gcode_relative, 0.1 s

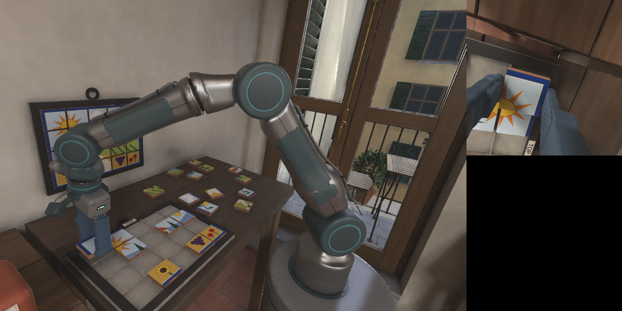R 539 360 910, 13 -1 -99, 99 -4 13, 54. Base. Camera 27 609 1332, 44 -83 -35, -86 -50 10

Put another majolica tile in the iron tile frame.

G91 G1 X0.1 Y-0.2 Z-5.2 A-0.3 B-0.1 C0.0 S48.7
